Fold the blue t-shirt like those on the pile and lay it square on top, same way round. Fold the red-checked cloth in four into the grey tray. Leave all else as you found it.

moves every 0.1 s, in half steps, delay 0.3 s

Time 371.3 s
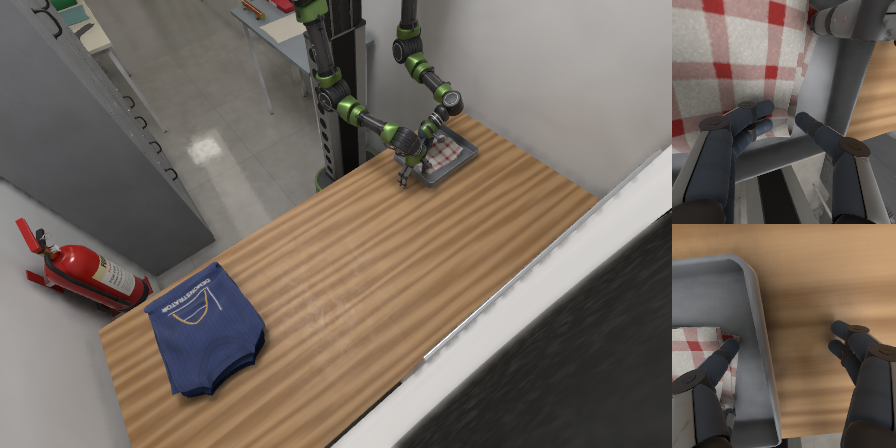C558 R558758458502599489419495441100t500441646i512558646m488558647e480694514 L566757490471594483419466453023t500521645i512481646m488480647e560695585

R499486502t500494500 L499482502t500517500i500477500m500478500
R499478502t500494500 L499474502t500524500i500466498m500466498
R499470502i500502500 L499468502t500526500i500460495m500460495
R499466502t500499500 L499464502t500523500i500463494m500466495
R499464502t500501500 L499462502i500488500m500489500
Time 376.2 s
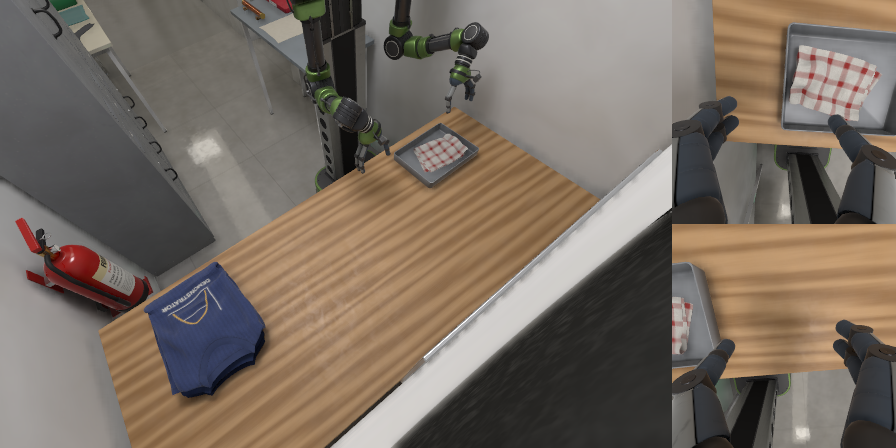C558 R516720450514597479419499442112t500435646i512564647m488563647e467696528 L607720520515597479419500442101t500559646i512441647m488441647e552695596

hold
hold
hold
hold
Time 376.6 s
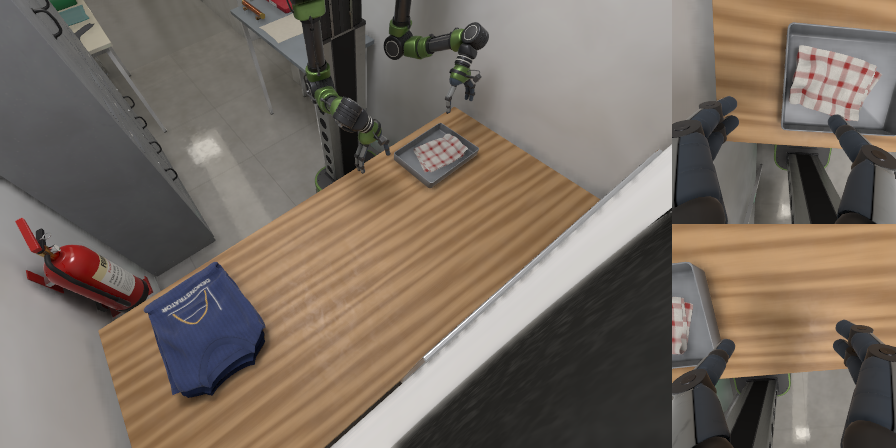C558 R516720450514597479419499442112t500435646i512564647m488563647e467696528 L607720520515597479419500442101t500559646i512441647m488441647e552695596

done
